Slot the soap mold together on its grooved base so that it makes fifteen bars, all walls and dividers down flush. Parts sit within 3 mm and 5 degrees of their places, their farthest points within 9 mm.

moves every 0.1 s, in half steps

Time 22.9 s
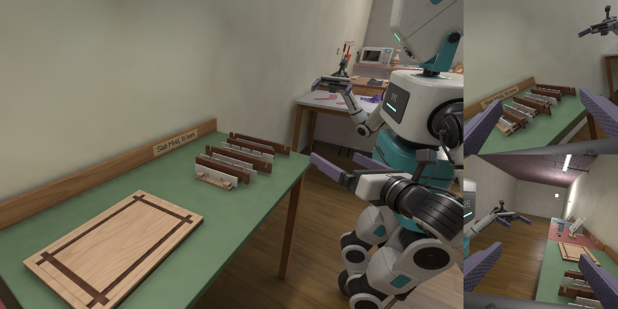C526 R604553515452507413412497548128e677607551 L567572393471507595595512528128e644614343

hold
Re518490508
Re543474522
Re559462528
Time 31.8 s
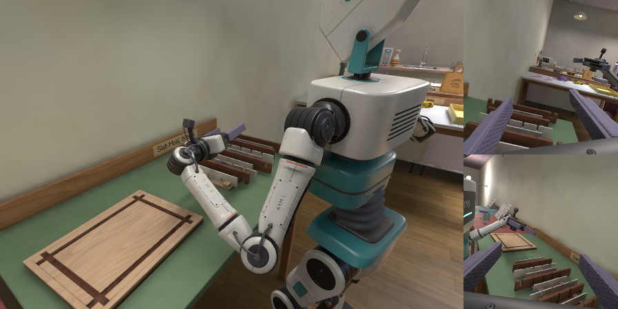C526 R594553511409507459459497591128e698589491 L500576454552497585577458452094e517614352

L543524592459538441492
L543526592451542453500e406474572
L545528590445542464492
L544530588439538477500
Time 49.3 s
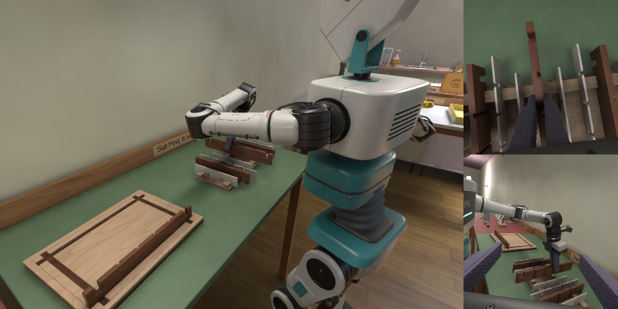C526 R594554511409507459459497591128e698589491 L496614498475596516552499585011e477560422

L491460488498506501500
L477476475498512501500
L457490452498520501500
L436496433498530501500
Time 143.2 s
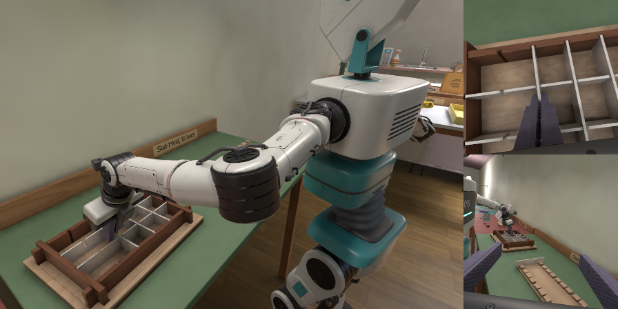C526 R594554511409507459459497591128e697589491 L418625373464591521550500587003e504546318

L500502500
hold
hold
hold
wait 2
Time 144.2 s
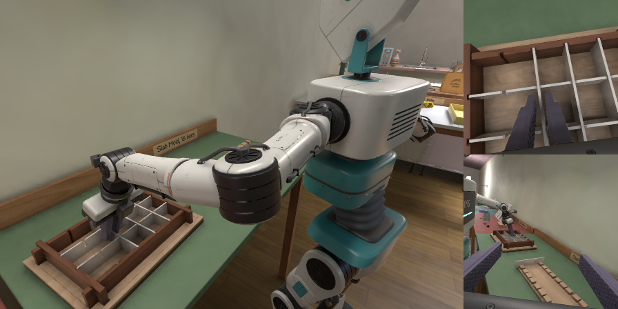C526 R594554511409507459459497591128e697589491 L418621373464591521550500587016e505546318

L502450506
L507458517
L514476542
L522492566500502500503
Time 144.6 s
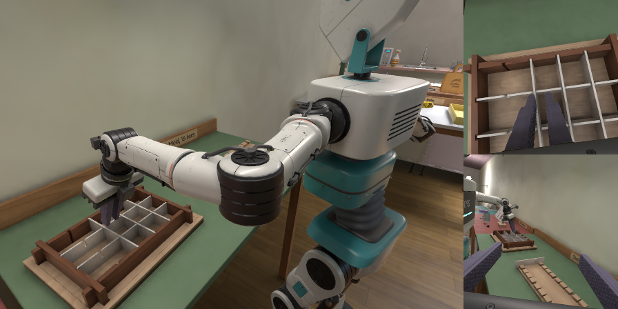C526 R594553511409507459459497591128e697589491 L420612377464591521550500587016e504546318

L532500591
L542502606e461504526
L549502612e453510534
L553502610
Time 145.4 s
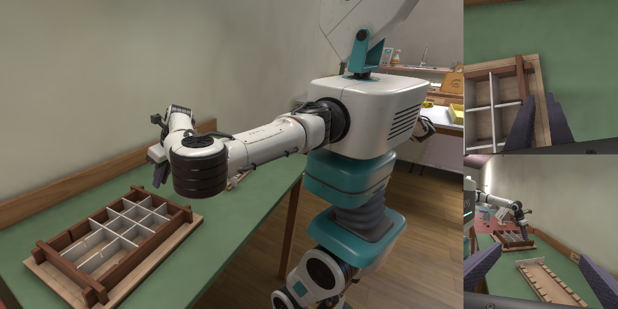C526 R594554511409507459459497591128e697589491 L442612422464591521551500586019e485548335

L578502592
L582502588
L588502585500502500500
L591502582e455510598
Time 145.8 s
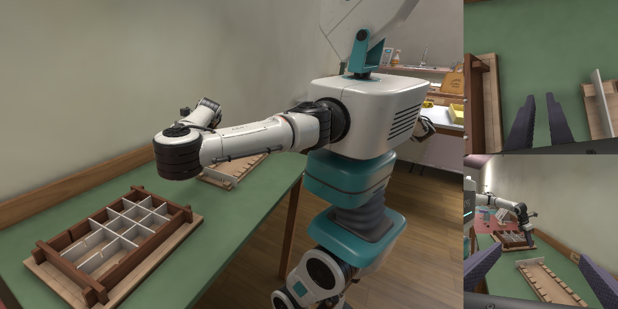C526 R594554511409507459459497591128e697589491 L460613441464591521552500585019e474551353

L591502576e463506607
L586500569e471504606
L568502552
L546502533
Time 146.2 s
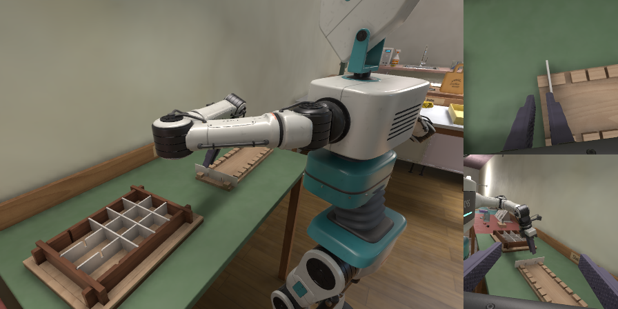C526 R594554511409507459459497591128e697589491 L478613456464591521552500585019e467552375

L524502516
L507500508
L501500502
hold
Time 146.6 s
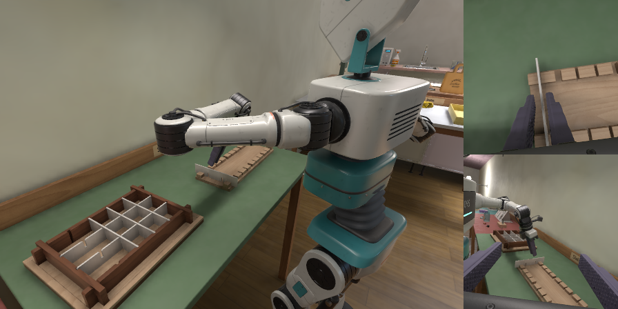C526 R594554511409507459459497591128e697589491 L481613458465591521552500585019e467552379

hold
hold
L500506500
L498514501
L498528501500502500500
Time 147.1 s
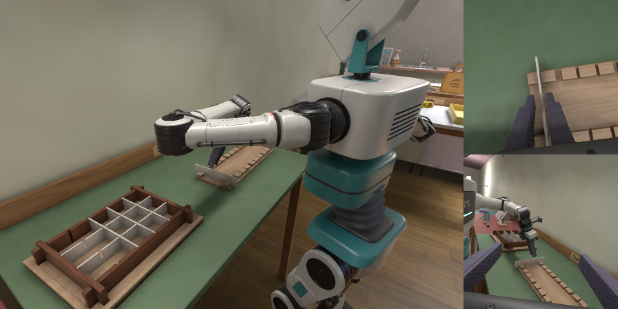C526 R594554511409507459459497591128e697589491 L481615458465591522552500585019e467553379

L500542500
L500548500
L500546500
L500532500
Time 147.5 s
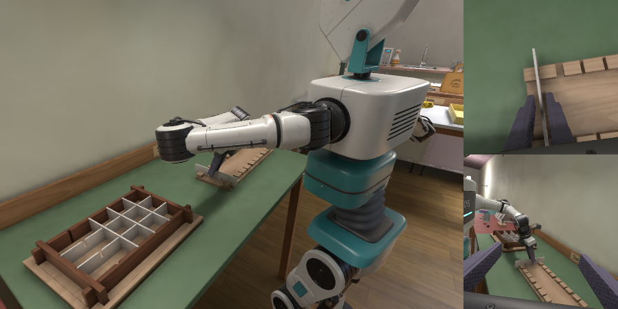C526 R594554511409507459459497591128e697589491 L481625458465591522553500585019e467557379

L500518500500500500481
L500508500
hold
L500500500
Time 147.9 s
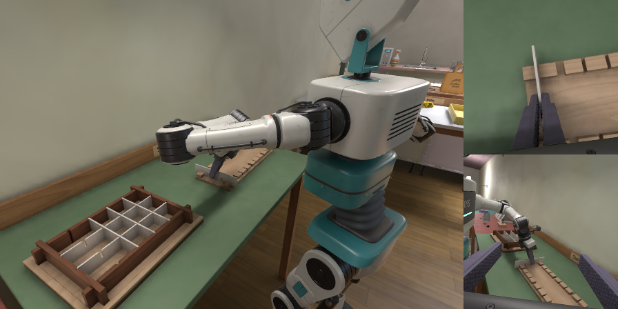C526 R594554511409507459459497591128e697589491 L481627458465591522553500585003e467558379

hold
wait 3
L500492500
L500482500
L500466500
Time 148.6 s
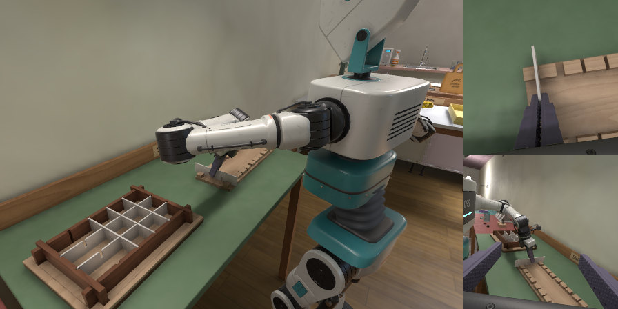C526 R594554511409507459459497591128e697589491 L481625458465591522553500585003e467557379

L500450500
L500442500
L499446496
L486460491
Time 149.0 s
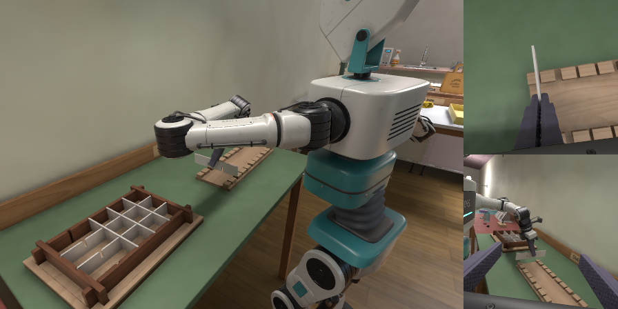C526 R594554511409507459459497591128e697589491 L481614458465591522553500585003e467553378

L468476480
L444490462500498500500e509486430
L421498448e517484409
L408500436
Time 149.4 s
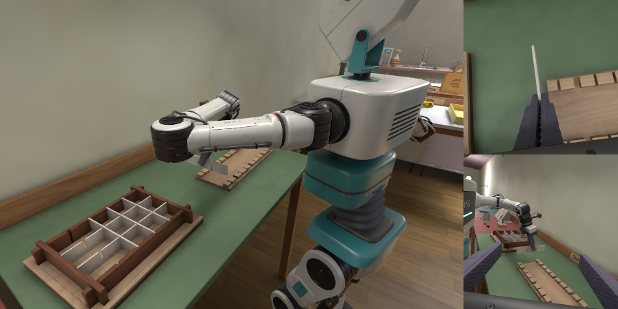C526 R594554511409507459459497591128e697589491 L469610450465591522552500585003e469550365

L400500428
L402500423
L408500421500498500500
L413500416
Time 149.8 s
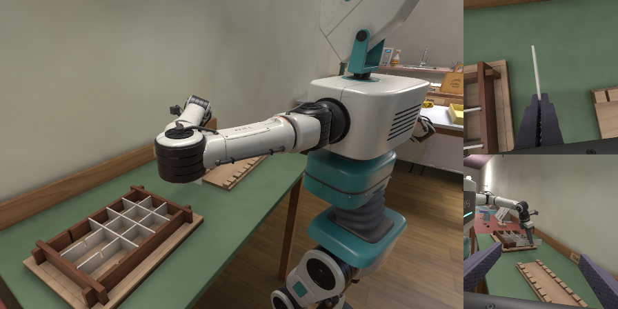C526 R594553511409507459459497591128e697589491 L448610434465591521552500586003e478549345

L418500414
L425498409
L430498405
L436500400501498502500
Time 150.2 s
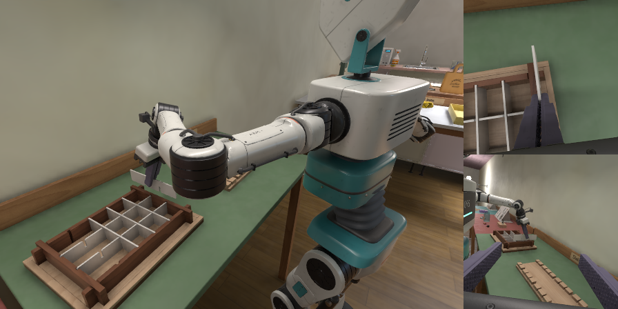C526 R594553511409507459459497591128e697589491 L431610414465591521552500586003e487547332

L443500396e544500454
L450500391
L454500389
L458500385
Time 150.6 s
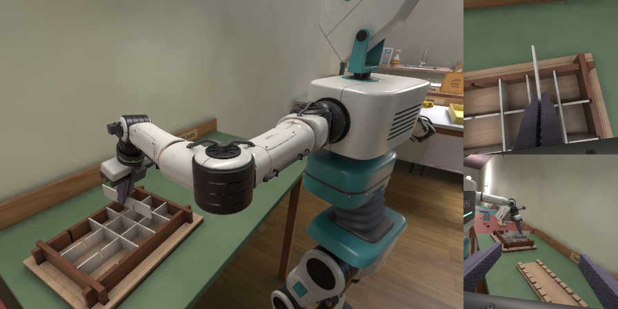C526 R594553511409507459459497591128e697589491 L420610390464591522551499586003e497546323

L464500383498498501500
L469500390e529504480
L473500401e519506488
L480504428e512508491
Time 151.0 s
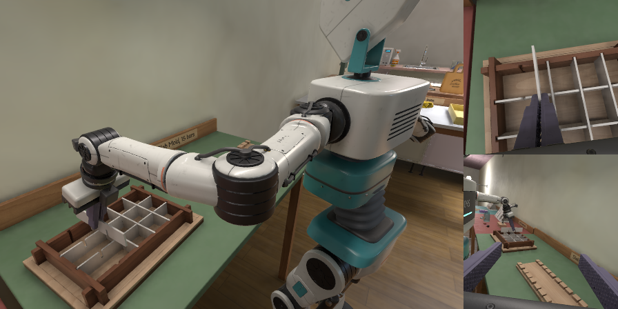C526 R594554511409507459459497591128e697589491 L413611366464591521550500586003e504547318

L489510457e507506495
L494512481
L500512494
L500508500
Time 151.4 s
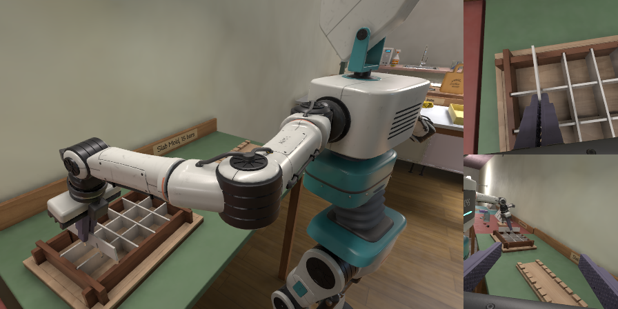C526 R594554511409507459459497591128e697588491 L411613360464591521550500586003e505547318

hold
hold
hold
L501502502
L501506502
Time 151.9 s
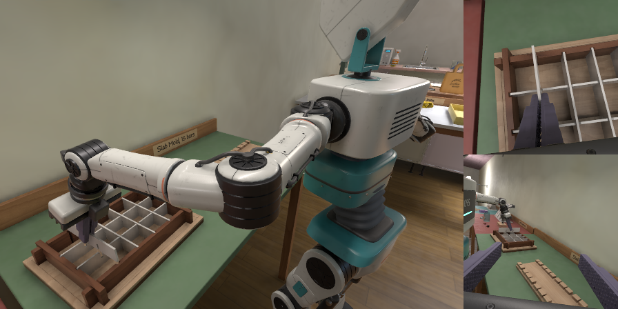C526 R594554511409507459459497591128e697588491 L411614360464591521550500586003e504547318

L500510500
L500512500
L500512500
L502512499
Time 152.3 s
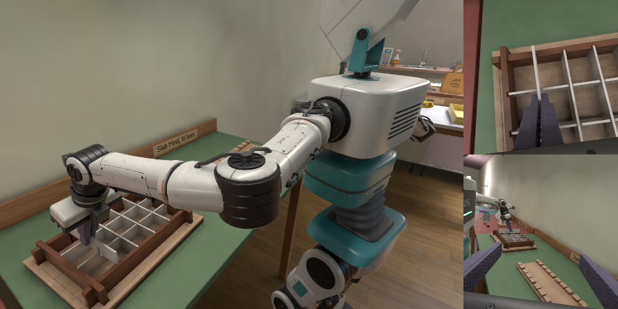C526 R594554511409507459459497591128e697588491 L411616361464591521550500586003e504547318

L502510499
L502510499499500498500
L502512499
L502512499
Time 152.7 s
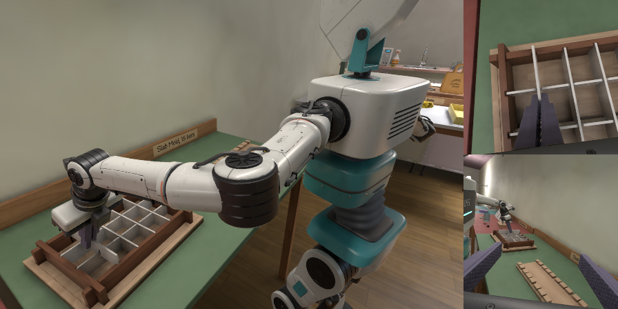C526 R594554511409507459459497591128e697588491 L411619361464591521550500586003e504547318

L502512499
L502510499
L502510499
L500510500
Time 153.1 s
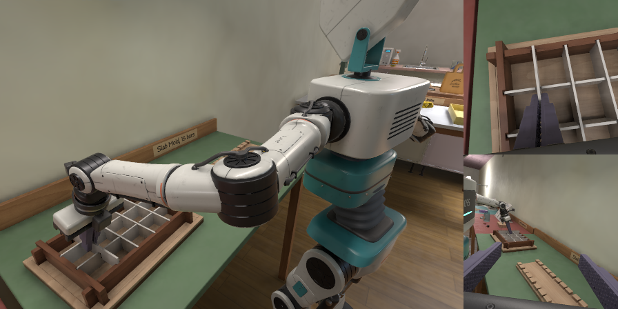C526 R594554511409507459459497591128e697588491 L411621361465591520550500586003e504547318

L500512500
L502512499
L502510499
L502510499
